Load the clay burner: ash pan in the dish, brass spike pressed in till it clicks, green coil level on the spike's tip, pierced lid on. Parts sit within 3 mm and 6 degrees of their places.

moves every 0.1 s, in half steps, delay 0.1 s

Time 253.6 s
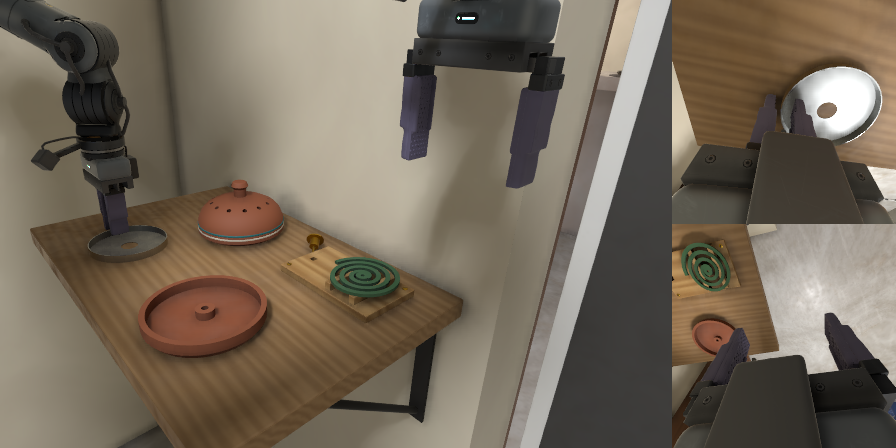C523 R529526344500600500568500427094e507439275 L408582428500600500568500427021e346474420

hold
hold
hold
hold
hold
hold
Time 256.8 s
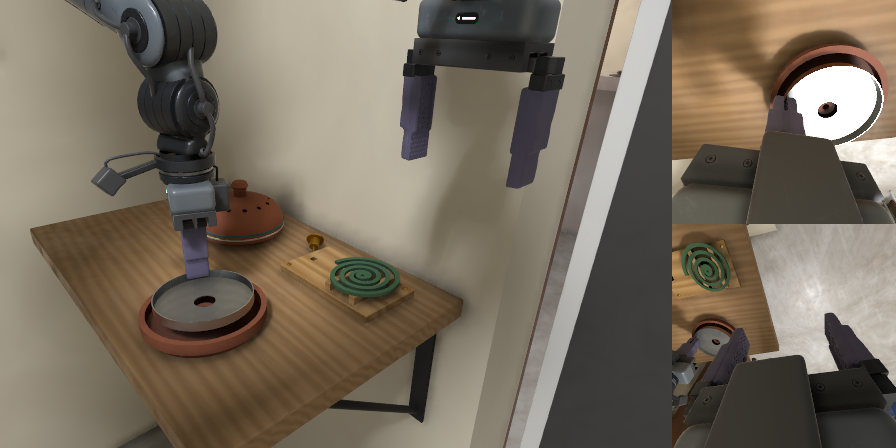C523 R529526344500600500568500427094e507439275 L458576380501600500539500408003e398474407

L500510500507500504500
L500508500506498503500
L500504500504500501500
hold
hold
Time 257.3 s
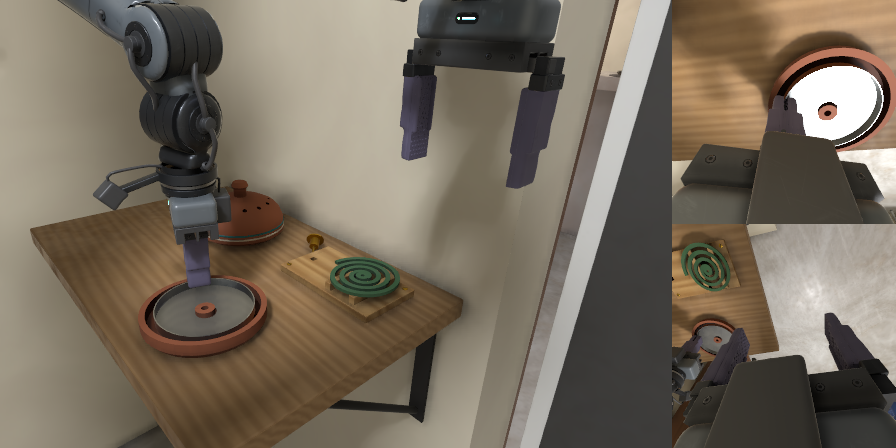C523 R529526344500600500568500427094e507439275 L458578380499600505539505408003e401474405

L500500500500500500513
hold
hold
hold
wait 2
L500488500500500500514
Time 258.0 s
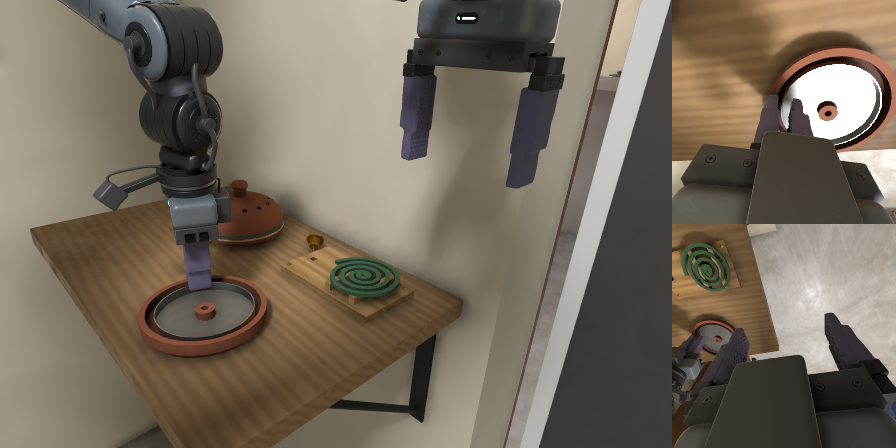C523 R529526344500600500568500427094e507439275 L458578380499600505538505408016e401474405

L502476504500498500500
L514476520499496499500
L526482537496492496500
L531490541492484491500e481494512
L528496535491478486500
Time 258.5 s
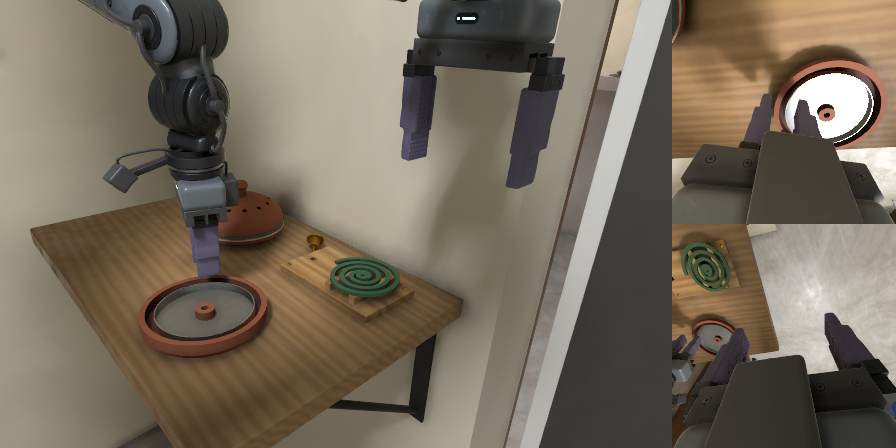C523 R529526344500600500568500427094e507440275 L462573385501600503543502410030e398472407

L526500534489474485500
L529500537488474487500
L532500542488474487500
L537500546488474484500
L537500549488474484500
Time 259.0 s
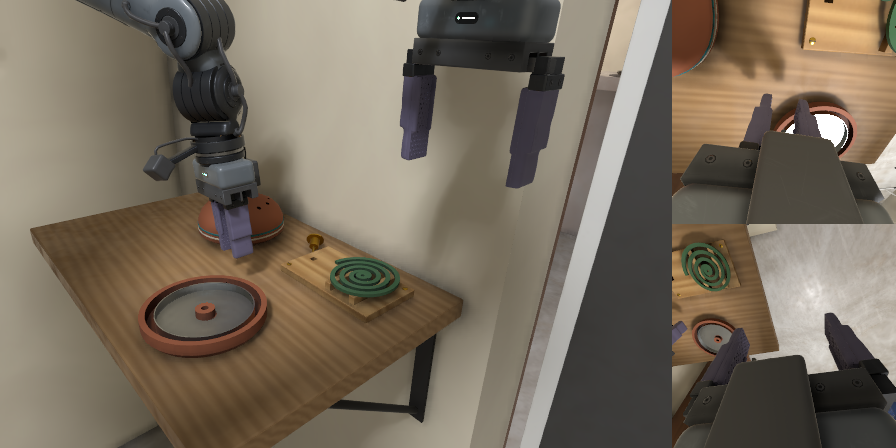C523 R529526344500600500568500427094e506440275 L470573396515599494563486424030e392477411

L538500553489474485500e486514504
L541500556489472485500e493512502
L541502556489472485500
L540504554489474485500
L541498556488474484500
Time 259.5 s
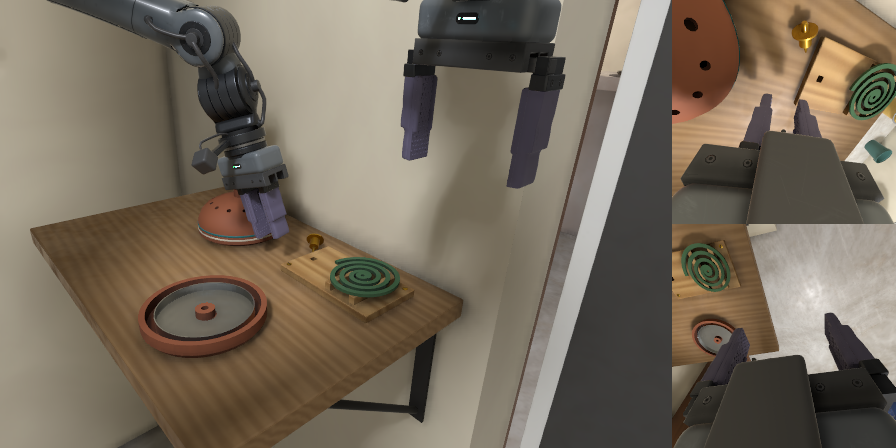C523 R529527344500600500568500427094e507439275 L481573411531594489577468445030e390482412

L543500557489474485500
L540500554489474485500
L532500545491478486500
L522502536495484490500
L514500518498492496500
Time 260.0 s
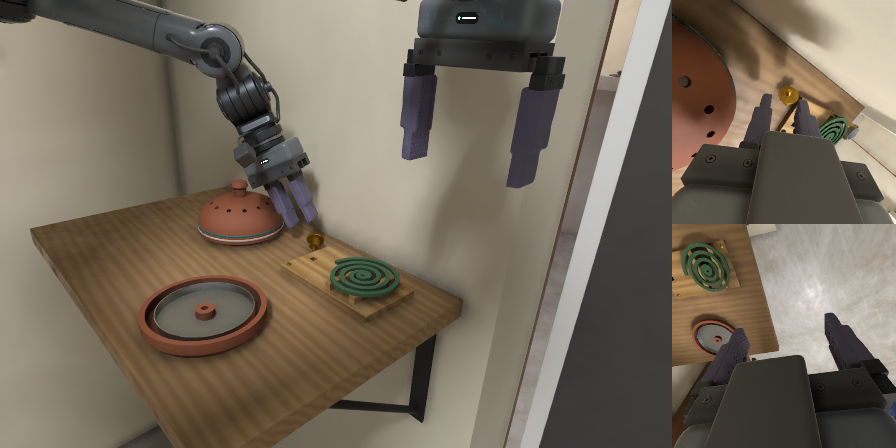C523 R529526344500600500568500427094e507439275 L491573424545589488582454466030e392487410

L504500504499498499500
hold
hold
hold
hold
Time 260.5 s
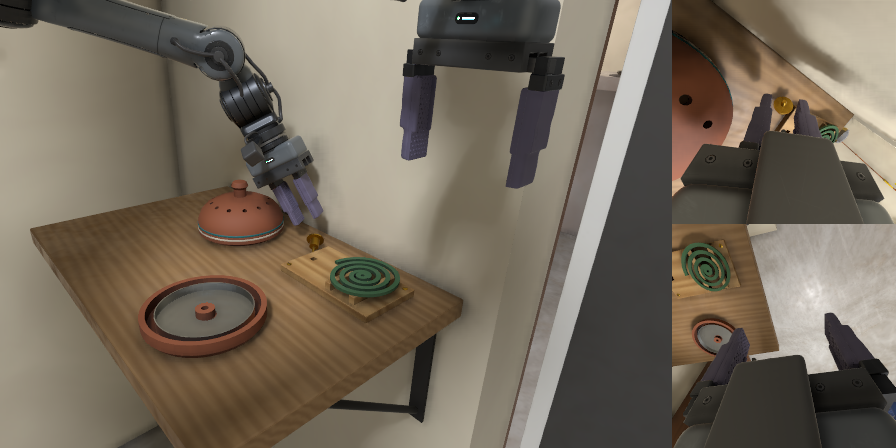C523 R529526344500600500568500427094e507439275 L492573427547588489582452470030e393488410

hold
L511514497500502500489
L521528495
L519530493
L513524498503500500500
L507518501
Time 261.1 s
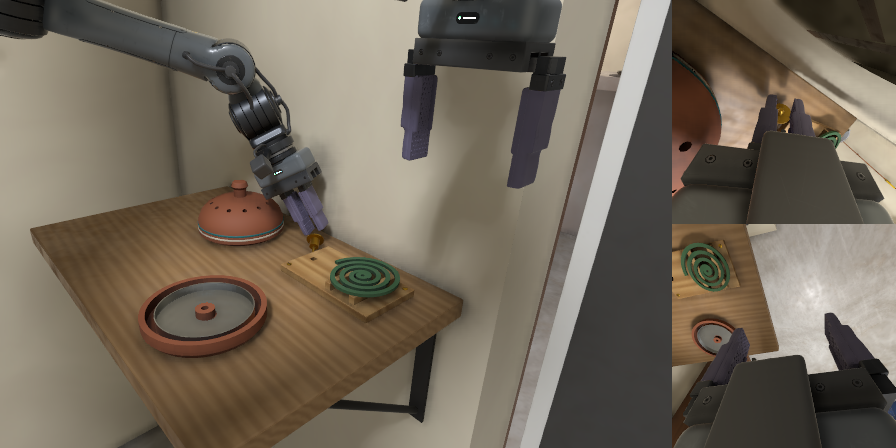C523 R529526344500600500568500427094e507439275 L496579426547588489582452468019e398492405

L506510500500500500500
L504504498
hold
hold
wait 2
L500500500500500500481
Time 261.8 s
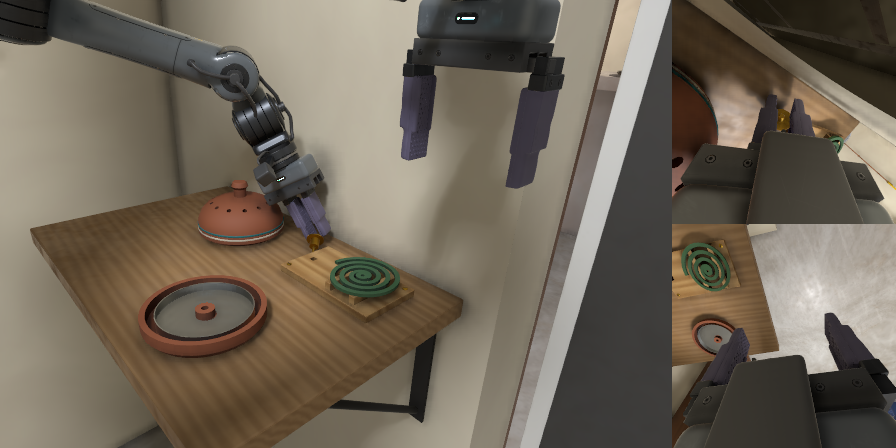C523 R529526344500600500568500427094e507439275 L497580426547588489582452468019e400493404

hold
hold
hold
hold
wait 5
R491500513505496497460 L500490500
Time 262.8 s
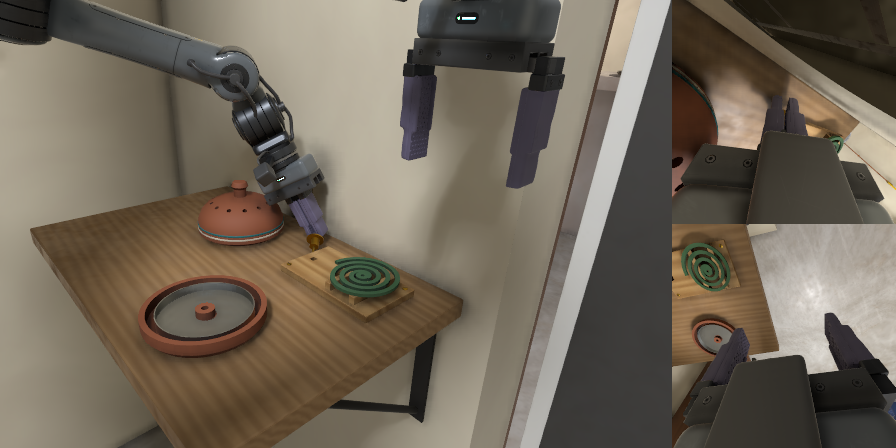C523 R529526344500600500568500427094e507439275 L497580426547588489582452468007e400493404

R480498528514492494460 L500478500499500499500e492482509
R471498538518490492460 L500472497491498495500
R467498546522488490460 L501474493484494491500
R466498547525486490460 L499474489477492487500e470516516
R464498546522486490474 L499468486471492485500e465522515
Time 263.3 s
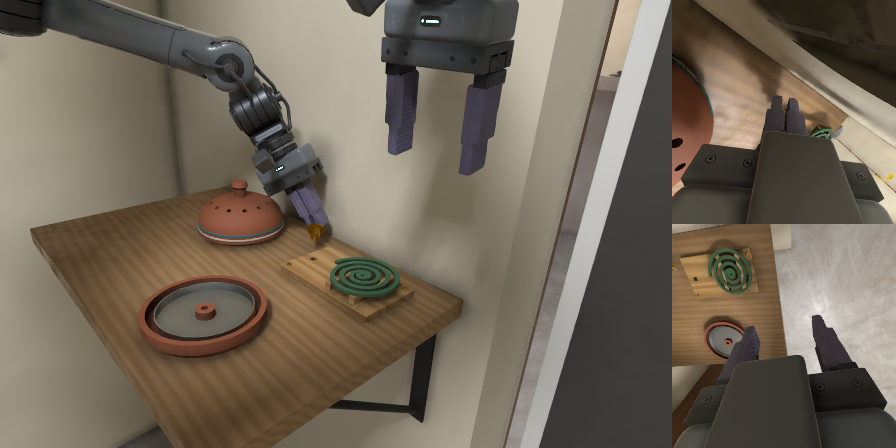C523 R523526353506599516575506434053e509440270 L497575425552584483580446475007e395492408

R464498546522486490500 L498464485468492485500e464522513
R465496549525486490500 L498464485468492485500e465524512
R464496546525488490500 L495466482468492485500e467526510
R464496546522488490500 L496466480467494486500e472526504
R464496546522486490500 L495466482465496488500e482526500
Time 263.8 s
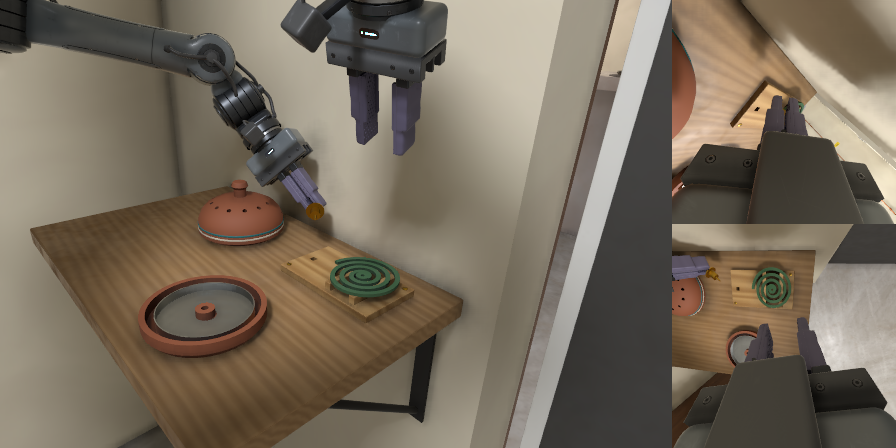C523 R513525366512592538583511446033e510441269 L496565420565567464572431501007e385499411

R464496546522486490500 L495466482465496488500e483528498
R466494544525486490500 L495464482467496489500e484526497
R464496543525486490500 L495466482467498489500e491526492
R468494541522488490500 L493466481465498491500e494526492
R470496540522488490500 L493466481465498491500e498526490
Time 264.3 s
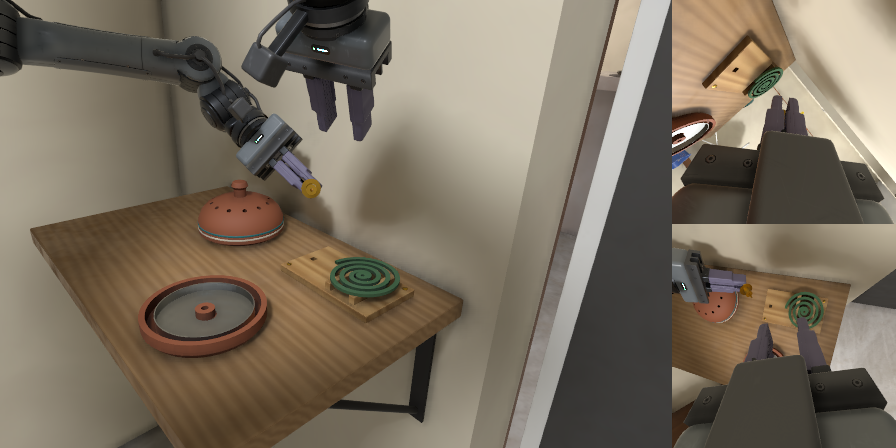C523 R503524379514579559591513460033e511444270 L495555415572546448564428526007e382506410

R471498538523486489500 L492466482465500491500e504522490
R474498536523486489500 L493464481465502491500
R475498534524486492500e506520503 L493464481464504492500
R475498534524486492500 L492464482464504492500e515510489
R471502541522488490500 L492466482464504492500e516510488
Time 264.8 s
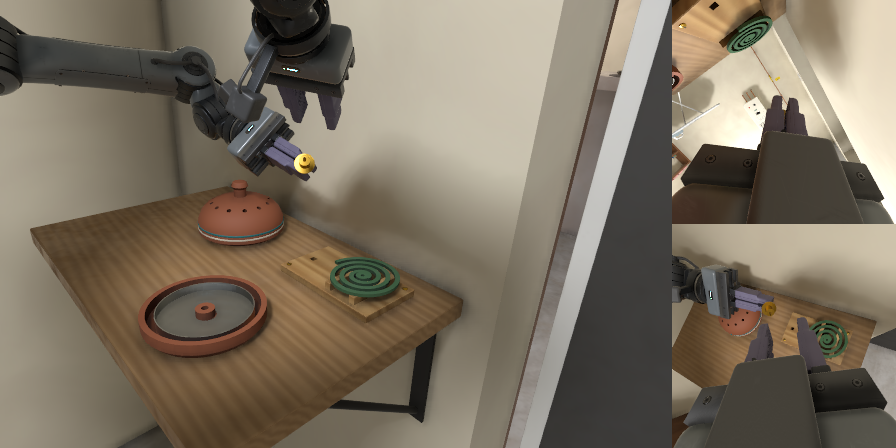C523 R495523389513563577596511475033e512450272 L492545410574520436559436549007e384511407

R467508549519488490500 L492468482466506493500e512502489
R473514545517490493500 L494470486473506494500e511500494
R484514534514492494500 L494478492481504497500e508502494
R494508516508496497500 L497488495489502498500e504502496
R499502504 Le501500499
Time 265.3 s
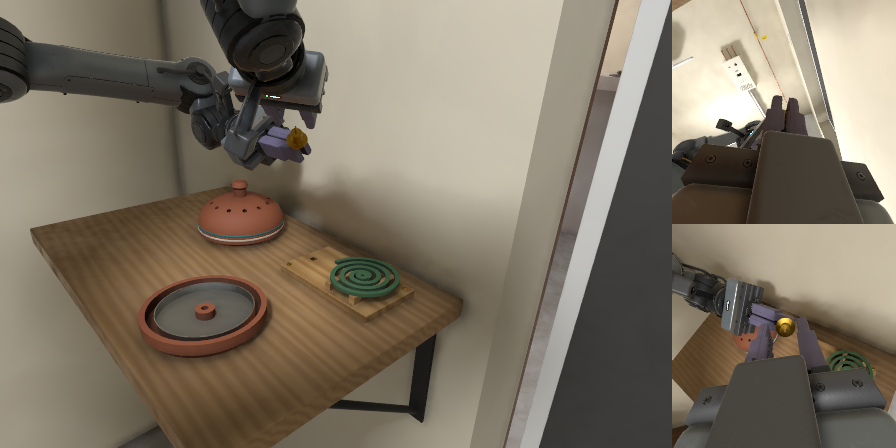C523 R488526400509549586599507485033e512457278 L491538406572499431559448562007e386511405

hold
hold
hold
R502512510497500500494
R503524521
